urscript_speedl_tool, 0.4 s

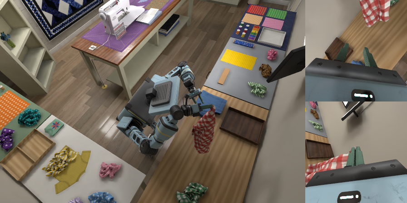R 275 892 559, 97 10 22, 18 -91 -39, 3. L 314 1271 828, 44 50 -75, -79 61 -5, 45. Base. Camera 1576, -6 82 56, 100 8 0

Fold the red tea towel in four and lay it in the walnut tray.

speedl(in_tool([0.000, 0.000, 0.000, 0.00, 0.00, 0.00]), a=5) # right
rq_move(254) # right
speedl(in_tool([0.000, 0.000, 0.000, 0.00, 0.00, 0.00]), a=5) # left
rq_move(150) # left
set_base([0.000, 0.000, 0.000])
